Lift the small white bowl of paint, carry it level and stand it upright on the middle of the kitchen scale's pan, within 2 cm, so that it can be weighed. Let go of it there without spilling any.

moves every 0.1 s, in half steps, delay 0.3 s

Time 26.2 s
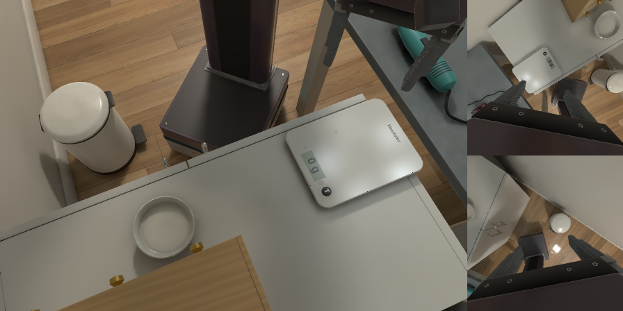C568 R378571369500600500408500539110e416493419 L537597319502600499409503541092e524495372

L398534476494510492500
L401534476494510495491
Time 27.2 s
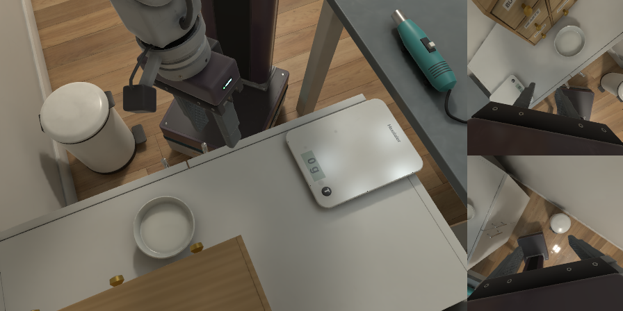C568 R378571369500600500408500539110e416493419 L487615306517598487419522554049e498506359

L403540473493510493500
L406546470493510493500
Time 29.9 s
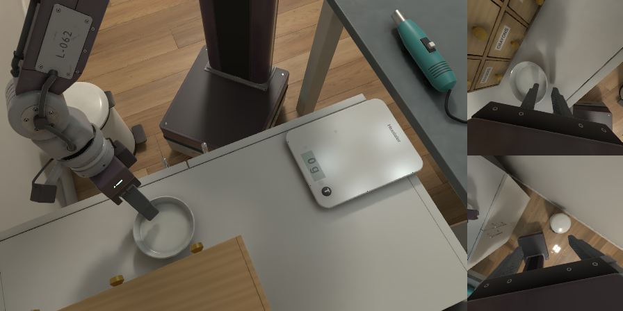C568 R378571369500600500408500539110e416493419 L455653287527593474432537564032e471556347

hold
hold
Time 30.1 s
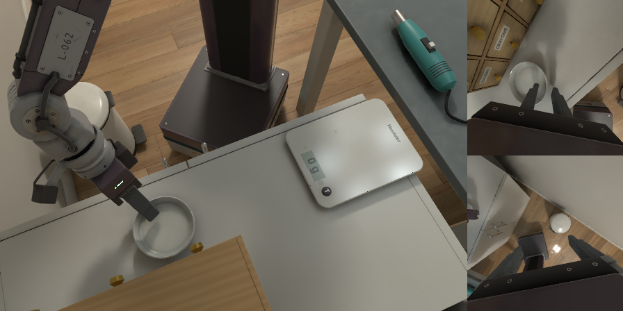C568 R378571369500600500408500539110e416493419 L455653287527593474432537564032e472557347

hold
hold
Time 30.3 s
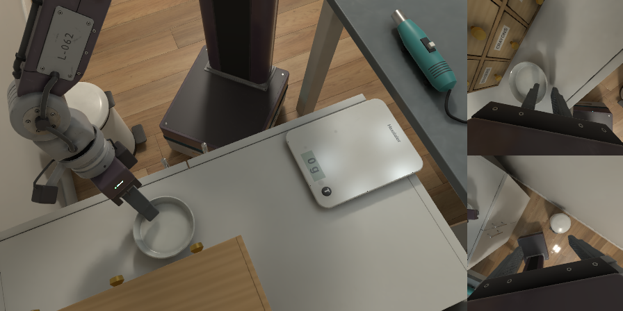C568 R378571369500600500408500539110e416493419 L455653287527593474432537564015e472557347

hold
L501486501
L501474501
L503462503
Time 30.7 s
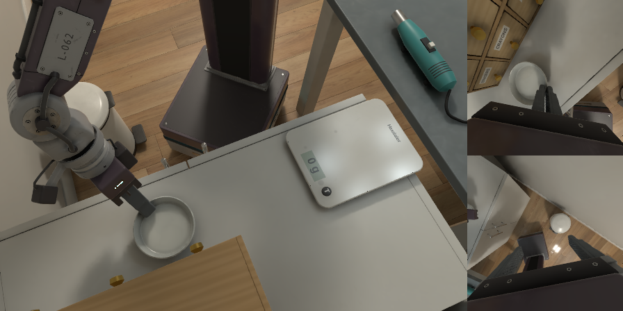C568 R378571369500600500408500539110e416493419 L455653287527593474432537564006e472557347

L503456503
L503462503
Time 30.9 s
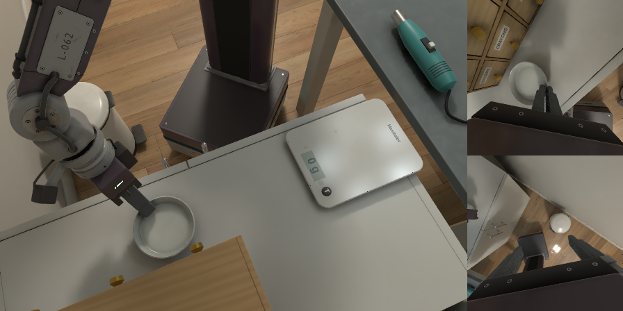C568 R378571369500600500408500539110e416493419 L455651287527593474432537564006e472555347

L503472503
L501484501
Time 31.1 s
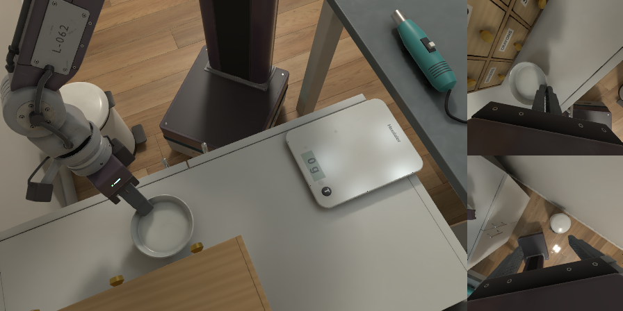C568 R378571369500600500408500539110e416493419 L455647287527593474432537564006e472551347

hold
hold
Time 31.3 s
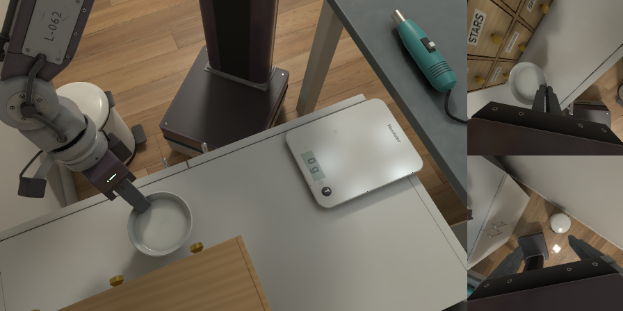C568 R378571369500600500408500539110e416493419 L455644287527593474432537564006e472548348

hold
L513496506499498499500
